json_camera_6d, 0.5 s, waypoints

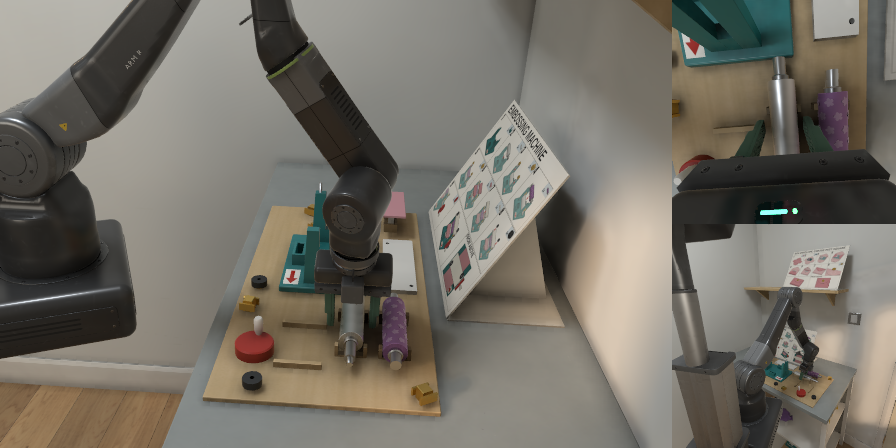R 25 146 1005, -1 77 64, 100 5 -4, 54. Base. Camera 600, 3 -90 -44
{"arm": {"position": [0.025, 0.146, 1.005], "rotation": [0.068, -0.637, 0.768, 0.998, 0.053, -0.044], "gripper": 0.054}, "base": [0.000, 0.000, 0.000]}

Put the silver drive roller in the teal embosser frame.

{"arm": {"position": [0.025, 0.147, 1.006], "rotation": [0.067, -0.631, 0.773, 0.998, 0.053, -0.044], "gripper": 0.014}, "base": [0.000, 0.000, 0.000]}
